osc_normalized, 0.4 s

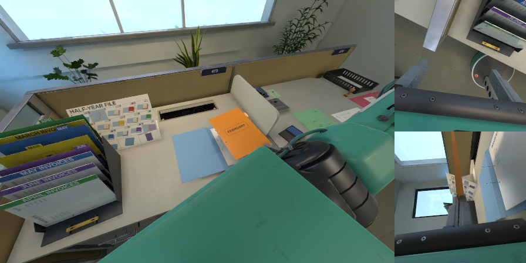R 229 -539 166, 92 40 -6, -1 -13 -99, 0. L 481 537 434, 0 0 -100, 0 -100 0, 110. Base. Head -34 50. Camera 116 -43 720, 53 -36 -77, -56 -83 0

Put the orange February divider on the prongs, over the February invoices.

[0.090, -0.120, -0.347, 0.111, 0.073, -0.141, 1.00, 0.000, 0.000, 0.000, 0.000, 0.000, 0.000, -1.00, 0.000, 0.000, 0.000, 0.000, 0.000]
